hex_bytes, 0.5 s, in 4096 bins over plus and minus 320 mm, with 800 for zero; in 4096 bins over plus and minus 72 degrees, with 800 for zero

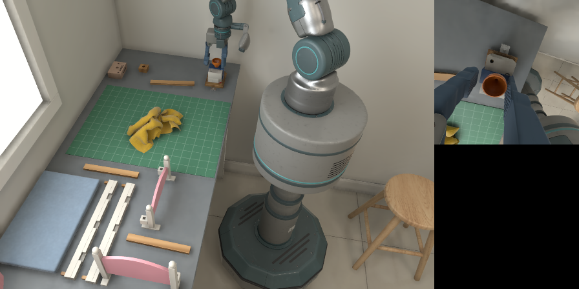R 58 871 1262, 4 100 -2, 99 -4 -16, 54. Base. Camera 958, 3 73 68, 100 -5 0

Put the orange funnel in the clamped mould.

802818727800800800016800800800
